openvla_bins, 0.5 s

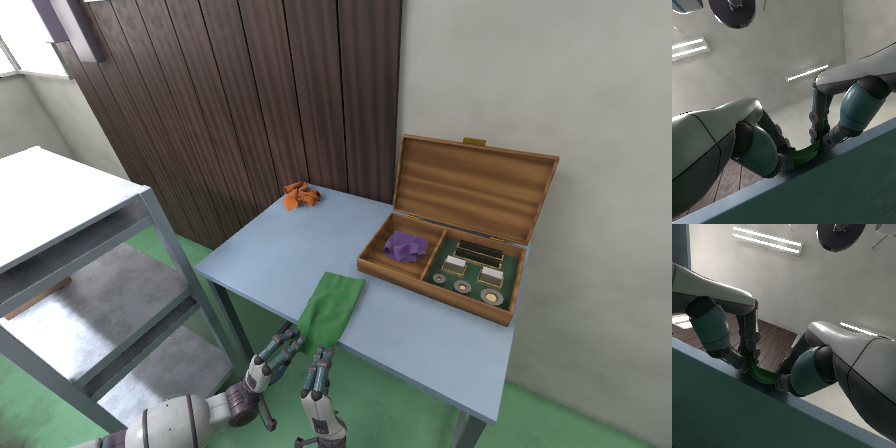R -27 319 764, 16 -80 58, -32 -60 -74, 0, tips 21 50 154, 31 65 156, 6 62 154. L -97 295 796, 73 -62 27, 16 54 83, 0, tips 21 -45 154, 31 -62 155, 4 -56 153. Base. Camera 1554, -8 -79 -61

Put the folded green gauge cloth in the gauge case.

128 114 119 100 119 144 1 128 128 128 128 128 128 128 128 128 128 113 120 98 120 145 0 128 128 128 128 128 128 128 128 128 128 128 128
